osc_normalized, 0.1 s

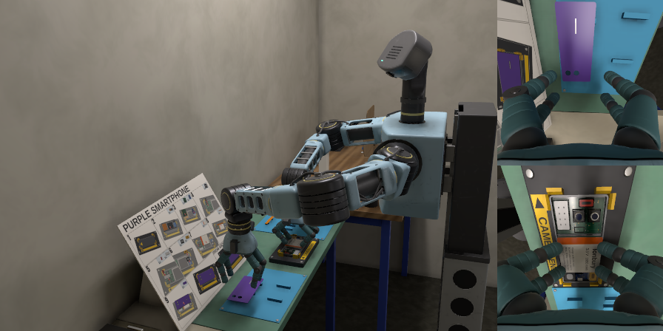R 382 22 824, 0 0 -100, 100 -1 0, 40, tips 19 -28 113, 19 28 113, -19 28 113, -19 -28 113. L 427 342 874, 0 0 -100, -100 -4 0, 63, tips 19 40 131, 19 -40 131, -19 -40 131, -19 40 131. Base. Camera -43 1345 1512, 38 -88 -29, -92 -39 -4

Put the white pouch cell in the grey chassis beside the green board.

[0.000, 0.000, 0.000, 0.000, 0.000, 0.000, 0.56, 0.000, -0.013, 0.000, 0.000, 0.025, 0.006, 0.000, 0.025, 0.006, 0.000, -0.025, 0.006, 0.000, 0.000, 0.000, 0.000, 0.000, 0.000, -0.14, 0.000, 0.000, 0.000, 0.000, 0.000, 0.000, 0.000, 0.000, 0.000, 0.000, 0.000, 0.000, 0.000, 0.000, 0.000]
